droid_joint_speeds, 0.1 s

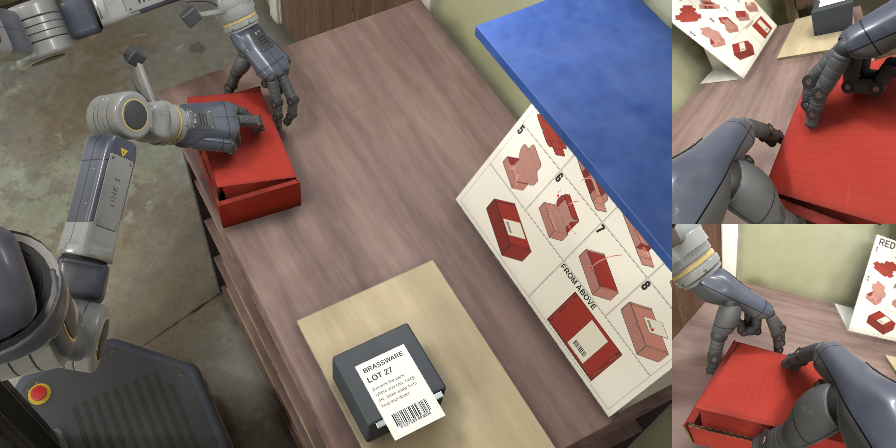R joints -79 28 24 84 -44 -74 74, 415 187 847, 18 34 -92, 96 -27 9, 87, tips 19 0 126, 24 100 126, 8 105 125, -10 40 66, -22 39 60. L joints 52 50 -61 65 82 -85 -51, 498 237 816, -26 -17 -95, -53 85 0, 96, tips 15 12 123, 25 -98 126, 7 -106 125, -10 -40 66, -21 -39 59. Torso joints 559. Base. Camera 210 -648 1878, 24 48 -84, 90 -45 0

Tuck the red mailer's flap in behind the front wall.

[0.03, 0.63, 0.13, -0.77, -0.38, -0.57, -0.44, 0.00, -0.017, -0.035, -0.009, 0.002, 0.019, -0.005, 0.000, 0.000, 0.000, 0.000, 0.000, 0.000, 0.000, 0.000, 0.000, 0.00, 0.00, 0.00, 0.02, 0.00, 0.00, 0.02, 0.00, 0.000, 0.000, 0.000, 0.000, 0.000, 0.000, 0.000, 0.000, 0.000, 0.000, 0.000, 0.000, 0.000, 0.000, 0.000, -0.001, 0.000, 0.000, 0.00]
